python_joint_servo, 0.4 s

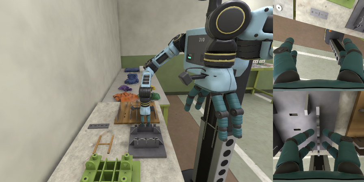R joints 45 33 -86 97 -131 76 -7, 371 -103 69, 0 -2 -100, -24 -97 2, 18, tips 19 -17 131, 19 17 131, -19 17 131, -19 -17 131. L joints 84 96 -74 127 -83 98 -59, 343 382 392, 0 0 -100, 0 -100 0, 112, tips 19 66 131, 19 -66 131, -19 -66 131, -19 66 131. Torso joints 936. Base. Camera 587 637 583, -20 -92 -35, -97 23 -3
right.servo_j([0.785, 0.573, -1.508, 1.694, -2.289, 1.323, -0.124])
right.gripper.move(0.018)
right.move_thumb(0.019, -0.017, 0.131)
right.move_index(0.019, 0.017, 0.131)
right.move_middle(-0.019, 0.017, 0.131)
right.move_ring(-0.019, -0.017, 0.131)
left.servo_j([1.464, 1.680, -1.286, 2.212, -1.454, 1.706, -1.029])
left.gripper.move(0.112)
left.move_thumb(0.019, 0.066, 0.131)
left.move_index(0.019, -0.066, 0.131)
left.move_middle(-0.019, -0.066, 0.131)
left.move_ring(-0.019, 0.066, 0.131)
torso.move(0.936)
base.move(0.000, 0.000, 0.000)

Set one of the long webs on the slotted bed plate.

right.servo_j([0.824, 0.752, -1.438, 1.956, -2.213, 1.438, 0.113])
right.gripper.move(0.019)
right.move_thumb(0.019, -0.018, 0.131)
right.move_index(0.019, 0.018, 0.131)
right.move_middle(-0.019, 0.018, 0.131)
right.move_ring(-0.019, -0.018, 0.131)
left.servo_j([1.465, 1.680, -1.285, 2.214, -1.453, 1.708, -1.028])
